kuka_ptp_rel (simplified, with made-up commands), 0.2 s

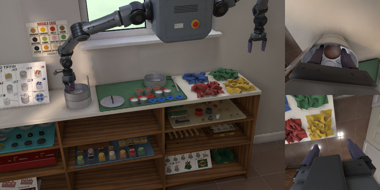R joints 14 123 -70 115 -31 12 96, 166 -627 1125, 0 0 -100, 0 -100 0, 94. L joints 20 77 -55 62 -54 4 -47, 293 690 942, 0 0 -100, 88 -48 0, 55. Torso joints 638. Base. Camera -1623 566 1822, 87 -17 -45, -22 -98 -4

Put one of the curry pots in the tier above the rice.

L: PTP_REL {A1 0.17, A2 -0.80, A3 -0.16, A4 -1.07, A5 0.08, A6 0.04, A7 -0.54}
L: GRIP(69.8)
